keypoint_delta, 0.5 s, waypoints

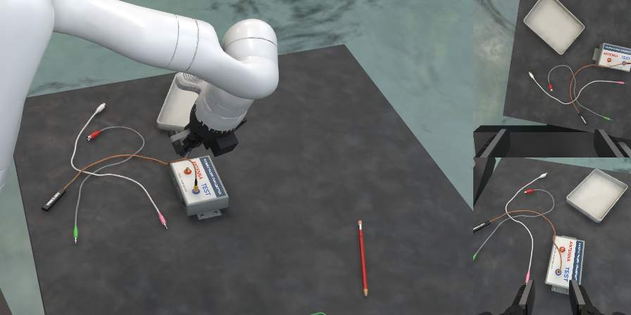R -33 873 999, -25 87 43, 86 -1 51, 38. L -229 723 1221, 0 100 0, 51 0 -86, 85. Camera 1903, 3 67 74, 100 -4 0

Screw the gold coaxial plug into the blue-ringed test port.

R510483491453499456519500526 L500500500
